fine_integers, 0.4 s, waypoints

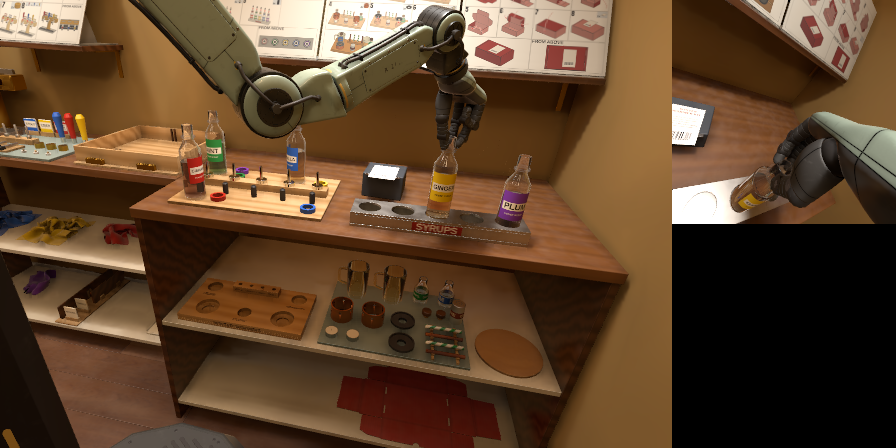R 746 -214 228, 4 0 -100, 99 -10 4, 17, tips 20 37 148, 32 72 150, 8 73 149, -13 51 67. Base. Camera -76 -617 439, 66 60 -45, 69 -72 4
74550,-21422,22794,23117,20846,504,1656,1977,3677,14800,3156,7234,15022,830,7251,14949,-1339,5135,6735,0,0,0

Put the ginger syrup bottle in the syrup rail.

74477,-21335,21944,24455,19143,440,184,2243,6056,13953,2827,5858,14565,755,6054,14397,-1335,5054,6788,16,0,0
